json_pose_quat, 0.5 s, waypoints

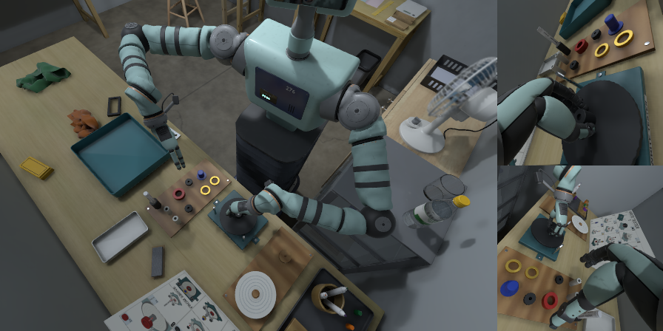R 420 -172 223, 0 0 -100, 44 90 0, 81, tips 13 -10 103, 18 89 104, 3 90 105. L 418 78 52, 5 1 -100, -57 82 -2, 20, tips 12 -22 104, 18 -54 105, 3 -55 105. Base. Camera 609 209 850, -41 -24 -88, -58 81 5
{"right": {"position": [0.420, -0.172, 0.223], "rotation": [0.000, -0.228, -0.974, -0.001], "gripper": 0.081, "thumb": [0.013, -0.010, 0.103], "index": [0.018, 0.089, 0.104], "middle": [0.003, 0.090, 0.105]}, "left": {"position": [0.418, 0.078, 0.052], "rotation": [0.023, -0.300, 0.954, -0.003], "gripper": 0.020, "thumb": [0.012, -0.022, 0.104], "index": [0.018, -0.054, 0.105], "middle": [0.003, -0.055, 0.105]}, "base": [0.000, 0.000, 0.000]}

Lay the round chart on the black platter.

{"left": {"position": [0.420, 0.085, 0.094], "rotation": [0.060, -0.255, 0.965, 0.017], "gripper": 0.032, "thumb": [0.013, -0.017, 0.104], "index": [0.018, -0.062, 0.105], "middle": [0.003, -0.062, 0.105]}}
